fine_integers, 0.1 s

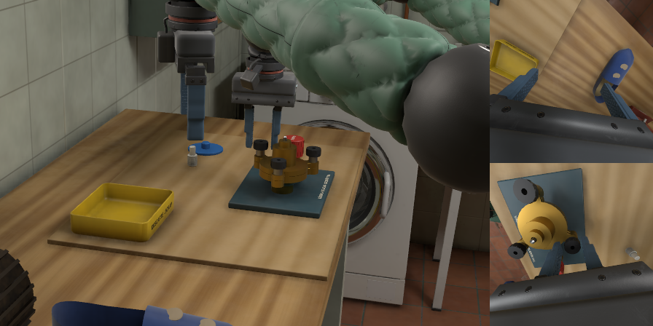R 606 -402 101, 0 0 -100, 97 -25 0, 34. L 764 -57 248, 0 0 -100, 0 100 0, 110. Camera 854 987 553, -15 -93 -33, -99 14 4
60647,-40245,10112,24875,19170,66,3419,76426,-5687,24757,-4,-31396,-43,11000

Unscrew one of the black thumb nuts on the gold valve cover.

60713,-40294,10016,19404,24724,69,1719,76459,-5693,24725,-3,-31404,-27,11000
